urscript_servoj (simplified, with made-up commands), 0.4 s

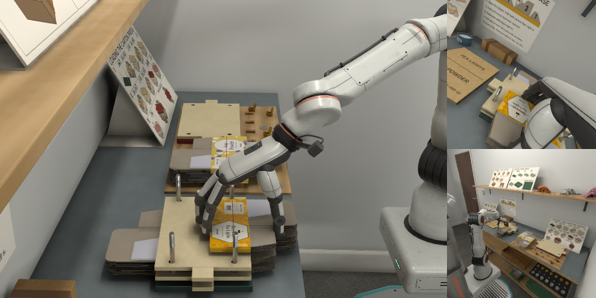R joints -33 2 107 -36 43 39, 581 302 85, 3 12 -99, 100 1 3, 126, tips 22 -7 177, 30 140 178, 6 140 178, -17 140 173, -39 137 151. Torso joints 273. Base. Camera 622 1372 759, 0 -91 -42, -100 0 1
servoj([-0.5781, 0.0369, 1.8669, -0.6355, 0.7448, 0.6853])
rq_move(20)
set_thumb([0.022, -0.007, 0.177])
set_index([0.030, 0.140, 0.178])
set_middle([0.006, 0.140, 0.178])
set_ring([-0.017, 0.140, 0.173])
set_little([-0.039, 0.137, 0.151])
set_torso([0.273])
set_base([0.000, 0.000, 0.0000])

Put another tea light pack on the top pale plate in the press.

servoj([-0.5782, 0.0398, 1.8743, -0.6419, 0.7350, 0.6992])
rq_move(47)
set_thumb([0.022, 0.012, 0.179])
set_index([0.029, 0.130, 0.180])
set_middle([0.006, 0.135, 0.178])
set_ring([-0.018, 0.137, 0.173])
set_base([0.000, 0.000, -0.0002])
